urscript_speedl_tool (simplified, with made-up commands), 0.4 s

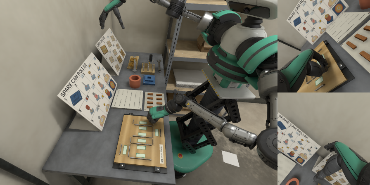R -141 224 785, 3 100 -1, -100 3 1, 96, tips 15 -12 123, 21 106 124, 4 106 125, -13 107 122, -28 104 102. L 102 615 425, -8 99 -8, 99 7 -14, 0, tips 15 -40 125, 24 -53 125, 9 -52 125, -10 -43 56, -22 -42 51. Base. Camera 657, 2 68 73, 100 -3 0

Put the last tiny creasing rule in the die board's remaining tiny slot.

right: speedl(in_tool([0.000, 0.000, 0.000, 0.00, 0.00, 0.00]), a=5)
right: rq_move(0)
right: set_thumb([0.000, 0.000, 0.000])
right: set_index([0.000, 0.000, 0.000])
right: set_middle([0.000, 0.000, 0.000])
right: set_ring([0.000, 0.000, 0.000])
right: set_little([0.000, 0.000, 0.000])
left: speedl(in_tool([-0.003, 0.003, 0.010, 0.00, 0.10, -0.01]), a=5)
left: rq_move(254)
left: set_thumb([0.000, 0.000, 0.000])
left: set_index([0.000, 0.000, 0.000])
left: set_middle([0.000, 0.000, 0.000])
left: set_ring([0.000, 0.000, 0.000])
left: set_little([0.000, 0.000, 0.000])
set_base([0.000, 0.000, 0.000])
